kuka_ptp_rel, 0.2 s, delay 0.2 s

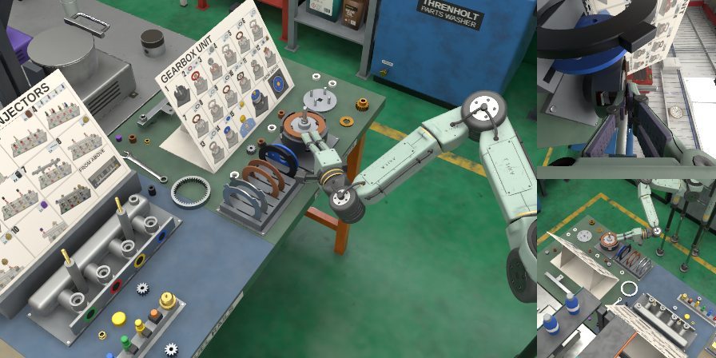R joints 53 108 -110 119 18 -99 -152, 833 -149 91, 75 -66 -10, 6 -7 100, 2. Torso joints 608. Base. Camera 378 768 1143, 35 -54 -77, -85 -53 -1

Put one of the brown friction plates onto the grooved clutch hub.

PTP_REL {A1 -0.07, A2 -0.14, A3 -0.19, A4 -0.09, A5 -0.16, A6 0.01, A7 0.10}
GRIP(0.1)
